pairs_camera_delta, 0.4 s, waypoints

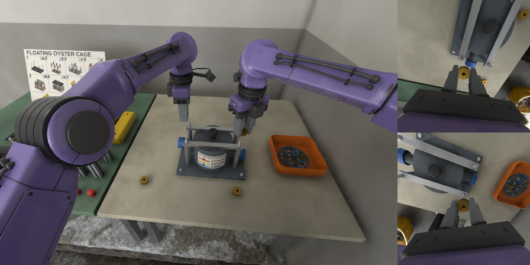R 134 -7 540, 0 74 67, 91 -27 30, 27. L -51 -61 612, 0 74 67, 0 67 -74, 27. Base. Camera 556, 0 -74 -68

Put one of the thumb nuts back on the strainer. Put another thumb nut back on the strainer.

R: position x=+0 y=+0 z=-1 rotation rx=+0.0 ry=+0.0 rz=+0.0 grip=-27 | L: position x=+18 y=-13 z=+1 rotation rx=+0.5 ry=-4.8 rz=-4.4 grip=-26
